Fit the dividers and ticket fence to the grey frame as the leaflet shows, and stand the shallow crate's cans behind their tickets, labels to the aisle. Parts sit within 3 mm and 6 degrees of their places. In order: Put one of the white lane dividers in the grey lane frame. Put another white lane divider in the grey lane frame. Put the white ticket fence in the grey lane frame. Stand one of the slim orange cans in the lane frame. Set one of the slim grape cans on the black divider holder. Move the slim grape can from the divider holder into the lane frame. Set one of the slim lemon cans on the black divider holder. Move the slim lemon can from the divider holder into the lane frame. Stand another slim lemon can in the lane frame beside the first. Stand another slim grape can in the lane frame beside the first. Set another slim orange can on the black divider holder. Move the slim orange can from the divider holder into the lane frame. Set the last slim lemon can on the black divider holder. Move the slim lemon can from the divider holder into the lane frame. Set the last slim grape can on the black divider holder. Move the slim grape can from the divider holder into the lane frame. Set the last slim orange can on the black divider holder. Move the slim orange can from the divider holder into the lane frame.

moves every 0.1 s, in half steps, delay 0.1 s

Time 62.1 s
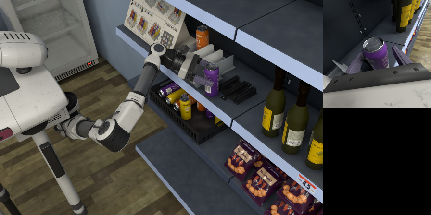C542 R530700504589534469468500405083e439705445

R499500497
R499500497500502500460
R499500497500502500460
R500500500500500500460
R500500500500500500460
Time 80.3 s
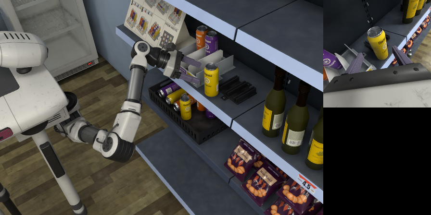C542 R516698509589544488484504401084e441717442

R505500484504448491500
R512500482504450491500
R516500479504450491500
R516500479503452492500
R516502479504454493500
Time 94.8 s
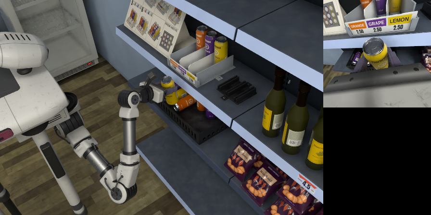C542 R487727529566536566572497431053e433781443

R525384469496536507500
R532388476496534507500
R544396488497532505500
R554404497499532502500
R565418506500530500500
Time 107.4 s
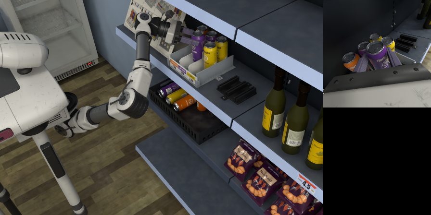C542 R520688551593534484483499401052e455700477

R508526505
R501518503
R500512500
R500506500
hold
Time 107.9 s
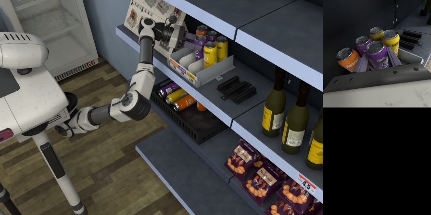C542 R523694552593534484483499401053e456703477

R500502500
hold
R500500500
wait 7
R500500500500500500518
hold
hold
hold
hold
hold
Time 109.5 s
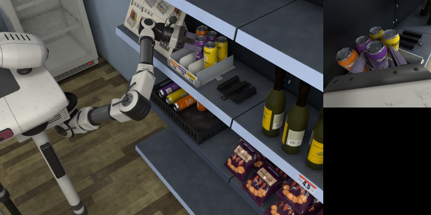C542 R523694552593534484483499401070e456703477

hold
R489496502
R471490505
R455484507
R450482508500500500510
R446486503500496500500
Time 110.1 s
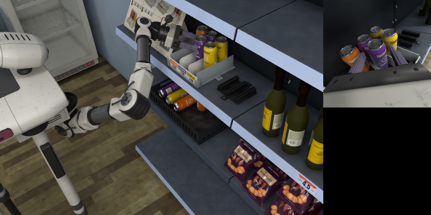C542 R517693553593534484483499401070e455701477

R446496496499490502500
R443508482500480504500
R439522473498470506500
R436534463498460506500
R436548456498452506500
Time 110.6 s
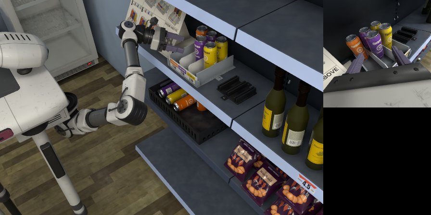C542 R502693551593536497497498400080e453703468

R442558457497448508500
R450568463497448508500
R457580470497446508500
R462594473496444509500e456664436
R468604479497442508500
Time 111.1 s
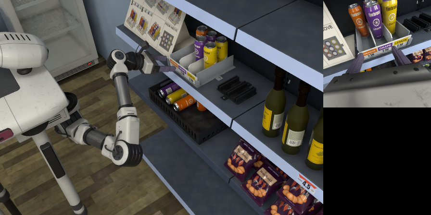C542 R488709541583542537542497409080e445733442

R474608485498444506500
R483604494501450503500
R492598502502454501500
R505600510503456499500
R515602517502458497500
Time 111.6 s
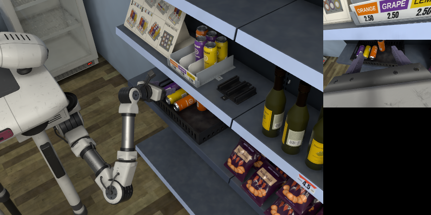C542 R482734537557545568577498436080e430775437

R525604524503460495500
R534602529506460494500
R541598532506462494500
R546592535503464495500
R551576535500466496500
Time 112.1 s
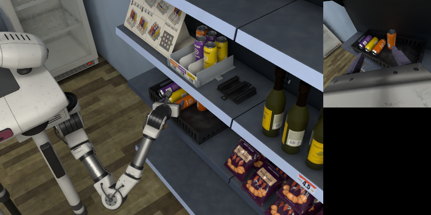C542 R489763544526539588596497473080e421799448

R555558536498470496500
R565540540494472498500
R577532547492470502500
R584524554491468503500
R586518558489470502500
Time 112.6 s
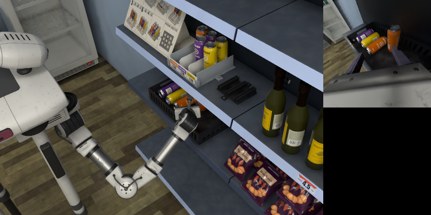C542 R505778555499541591600496503080e437793458

R576514559489474502500
R562514555490480501500
R543514547493486500500
R527512536496492500500
R512508522
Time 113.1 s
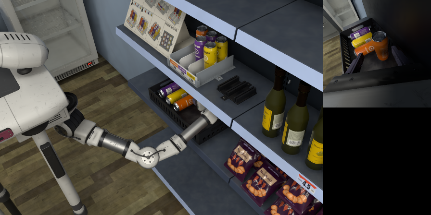C542 R523782569477547585597499526080e459775479

R505504510
hold
hold
R499500502
R494508513
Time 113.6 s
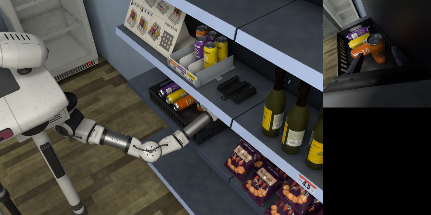C542 R525783572477548585596499527080e460773482

R493516526
R490520534
R489520536
R490518534
R493516529500500500460
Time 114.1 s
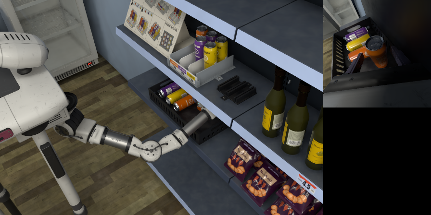C542 R523787580477548584596499527080e460776485

R496510517500500500460
R498504506500500500460
hold
R501500498500500500460
R501500498500500500460
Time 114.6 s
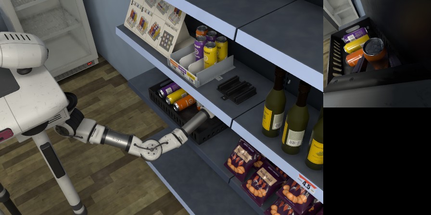C542 R522789583477548584596500527053e460777487

R499498497500500500490
R497488498500500500490
R493474493501502498490
R482462484505508496500
R469458470510514495500
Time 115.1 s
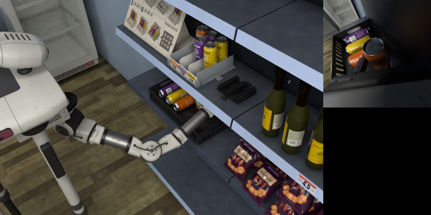C542 R521786582478548585597499526053e460776485

R454460456514522493500
R442462443518530490500
R433460430522538488500
R430456421525542487500e376600434
R437450421521540490500
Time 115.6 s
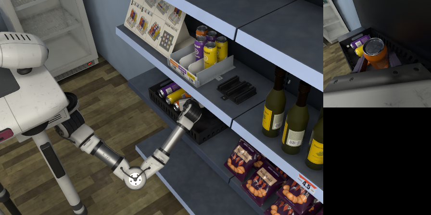C542 R507776567507535593599488497053e442792465

R446446425516538494500
R453436422511538498500
R458426418506540502500
R468420413500542507500
R477416411498544511500
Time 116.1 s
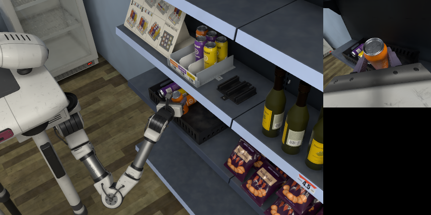C542 R494760546543525587590487459053e418806454

R487414413497544512500
R500412419497544512500
R512410427497546512500
R520406432497550512500
R523404439498552511500
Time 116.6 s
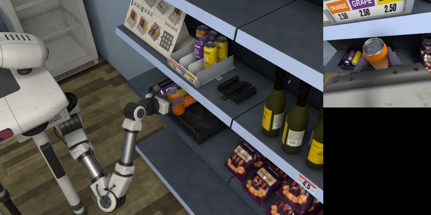C542 R493737524571534562567494426053e421789439

R526402441499554509500
R528402442499554509500
R530402443498556511500
R534406448496556509500
R538410456497554508500e522344514
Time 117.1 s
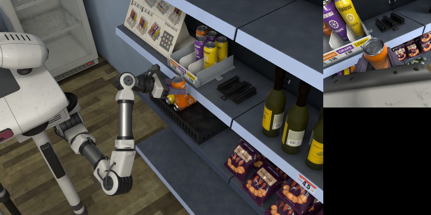C542 R500711508588543520523497403053e434753433

R545426467500550507500e500348512
R551442476501546506500e489360517
R565460485501542503500e507392538
R577472495503542502500
R582488503503538502500
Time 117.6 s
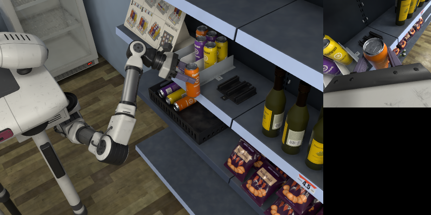C542 R514695502586547482481498402053e436716438

R576500508502532501500
R559512508502522501500
R542520508502514501500
R524516506
R509506504500502500500
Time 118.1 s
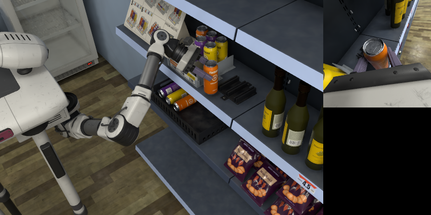C542 R529696503579549464458500409053e446708453

hold
hold
R498510503
R497516505
R498518503498500499500
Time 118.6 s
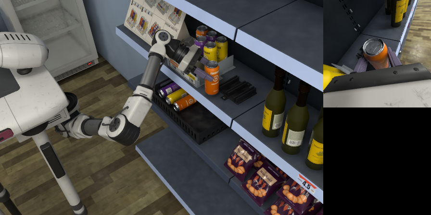C542 R530698504579549464458500409053e447708453

R498514499
hold
R500502500
hold
hold
R500500500
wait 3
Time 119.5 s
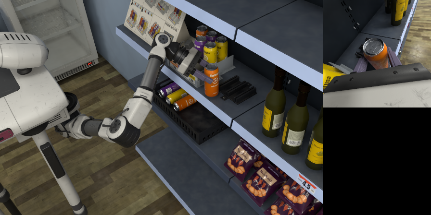C542 R529700504579548463458499409053e447709453

hold
hold
hold
hold
R500500500500500500531
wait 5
R496500502500498500500
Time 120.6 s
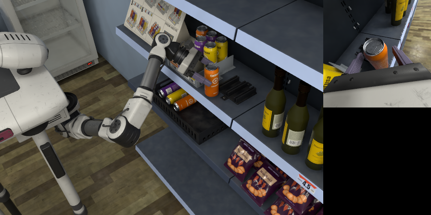C542 R529700504579548463458499409084e447709453

R481498507500492500500
R465494513501484498500
R453492517501476498500
R447492516503470499500
R453490510504464498500
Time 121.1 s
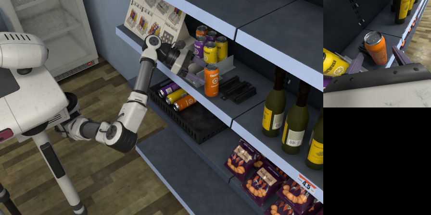C542 R521699507584548475471500404084e444711448

R465490506502460497500
R481494497502456497500
R491496492502452497500
R501496484502450497500
R509494479503450495500
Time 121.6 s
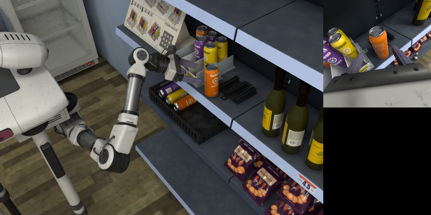C542 R515697507588545511511503401084e437724436

R514496478503450495500
R516498479502452494500
R517498478500452496500
R516498479500454496500
R516500482503454495500
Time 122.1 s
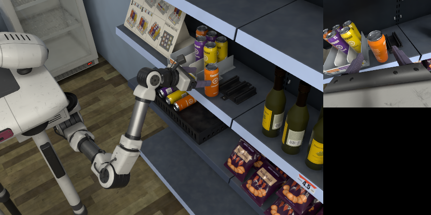C542 R518696501576542549553503415084e434741432

R517500485503452495500
R518500488500450496500
R517498492500450496500
R518498502503450495500
R517500514503452495500
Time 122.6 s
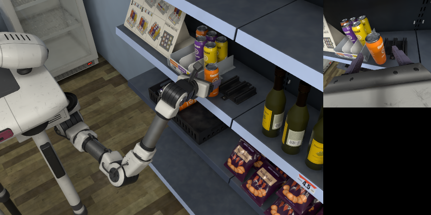C542 R523696498548537579585502447084e441746437

R518500528500456496500
R515500539500460496500
R511500538501470498500
R508500529501480498500
R503498514500490500500
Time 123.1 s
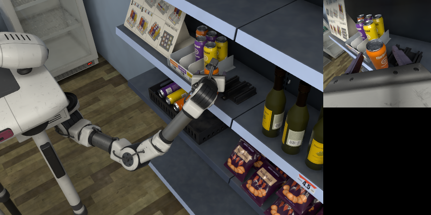C542 R526696506518535592598500480084e452740450

hold
R500500500
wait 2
R500500500500500500460
R500500500500500500460
R500500500500500500460
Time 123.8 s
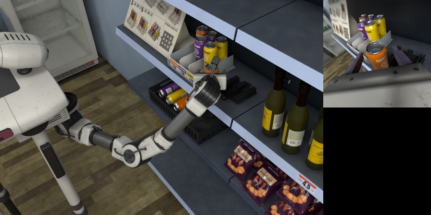C542 R527695507516535592599500483084e453739452

R500500500500500500460
R500500500500500500460
R500500500500500500490
R500500500500500500490
R500492500500502500490
R497480501
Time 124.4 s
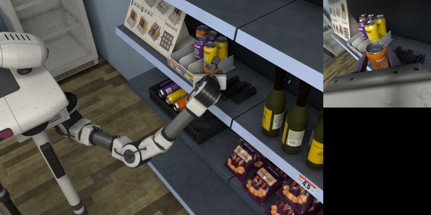C542 R527695507516535593599500483053e453739452

R486466500500508500500
R473458501500516500500
R460454503500528500500e475504465
R449454510499538502500e463508454
R440460519499546502500e454500446
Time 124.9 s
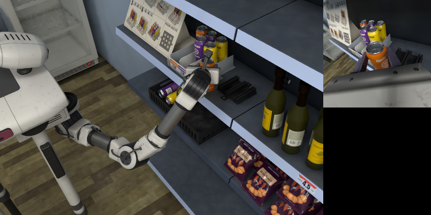C542 R523689507524535590597500474053e450737448

R438466529499552502500e452488450
R442470538501552503500
R450478548503550502500
R457480555506546502500
R461484560507544500500
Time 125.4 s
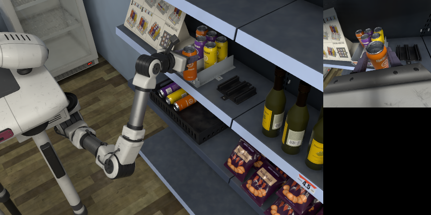C542 R508680514560537571576501435053e438732436

R468486565507544500500
R470488571506542502500
R474490576506544502500
R477492583506546502500e514388574
R486498584503546502500e538406599
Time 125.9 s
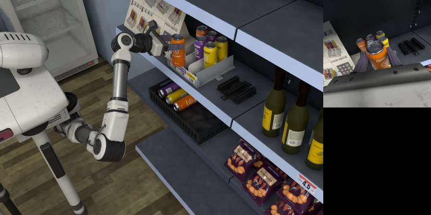C542 R499676532584534542543505410053e435709440

R497504579499544502500e555432617
R508512565496540500500e557458618
R517518551493536500500e546474606
R521518537491528499500e534486584
R520514527491520499500e530500565
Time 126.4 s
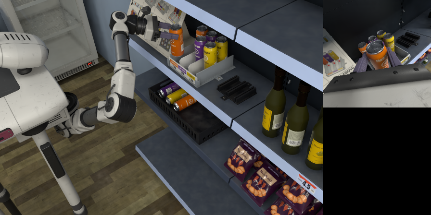C542 R498678551594534506504505400053e446693468

R514510516496512500500e522506540
R507506507e510504518
Re502502504
hold
hold
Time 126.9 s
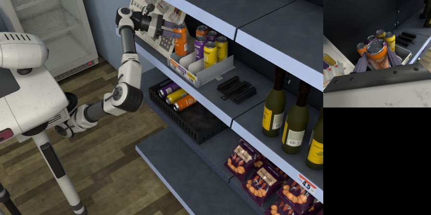C542 R502681557594534491491500400053e451693478

R512502508
R522508517
R529516521
R529520521498498499500
R529524518
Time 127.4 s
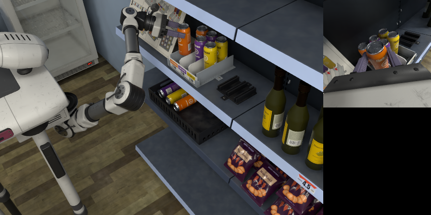C542 R507683560594534492491500400053e452694480

R527528520
R526530519500500500500
R522532514
R513530509
R507526504
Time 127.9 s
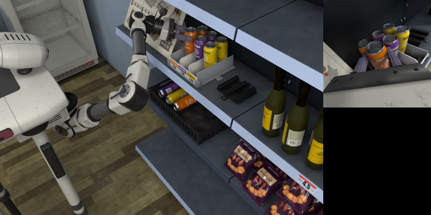C542 R514691564594534492491499400053e455697483

R503520502
R502512501
hold
R498502499
hold
hold
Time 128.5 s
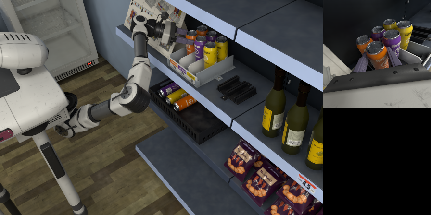C542 R515695565594534492492500400053e456699483

R500500500500500500500
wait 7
R500500500500500500512
hold
hold
hold
hold
hold
hold
R492490502
R479476503499500502500
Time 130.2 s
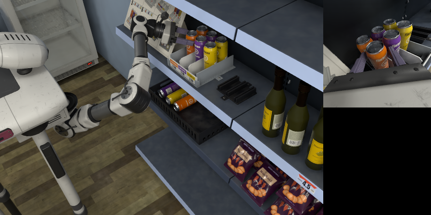C542 R515695565594534492492500400065e456699483

R467462503
R463458502500500500497
R463462498498496499500
R461472494493488496500
R460484488489476491500
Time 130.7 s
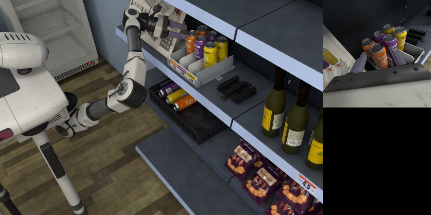C542 R507686565594534493493499400063e453694484

R458498484484466487500
R459512478481458485500
R458522477478452483500
R459530478474448481500
R459534478474448481500
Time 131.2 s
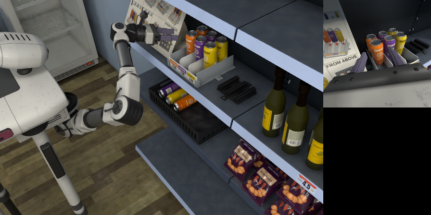C542 R496686561595524519524483404062e450701465

R461538479475448479500
R463540481475448479500
R464542482474448478500
R465544484474448478500
R468544487475452479500
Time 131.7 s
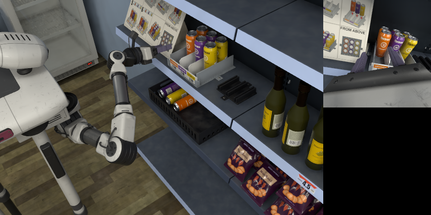C542 R486695556583516554555457428062e441725440

R472542489477456480500
R474540493479460481500
R477538492480462483500
R478538493482466484500
R480536494480468483500
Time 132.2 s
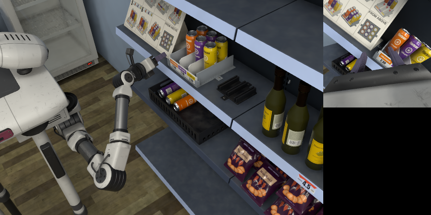C542 R477708553555518581567433469062e430742429

R479540499479466481500
R479542499480464480500
R479548499477462476500
R478554500474462474500
R478560505471460472500
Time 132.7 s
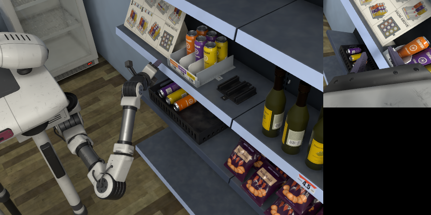C542 R472718552532526591558419503062e428755429

R477566509469458468500
R481570511468460465500
R485572516468462465500
R489574524467464462500
R493576529467466459500
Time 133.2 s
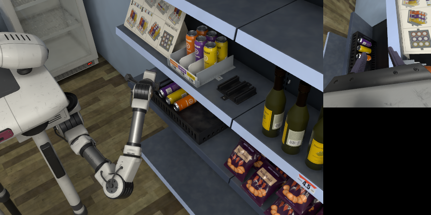C542 R466736554509546588524413543062e434762435

R498578537465470458500
R503580543464474456500
R511584550466476454500
R516586556466480454500
R522588565466484454500
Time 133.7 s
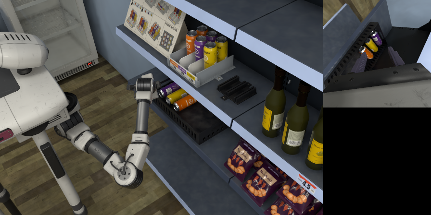C542 R467757564509569572477431569062e445756443

R528590571467486452500
R531592573467490455500
R533592574467494459500
R532588568467496469500e554480609
R529584559469498478500
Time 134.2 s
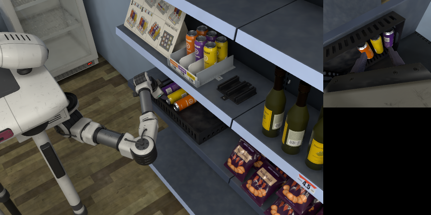C542 R474781583532580551447471580062e460745464

R524574547470500490500
R522560536471502500500
R523544527475502510500
R525532521477502514500
R523522515481502514500
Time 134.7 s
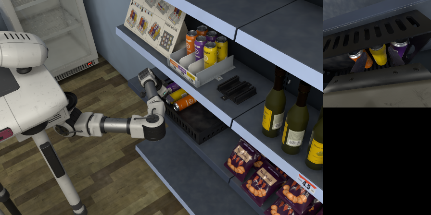C542 R481799595537589528445496583062e468742489

R518514512487500513500
R511506509493500507500
R504502505498500503500
hold
hold
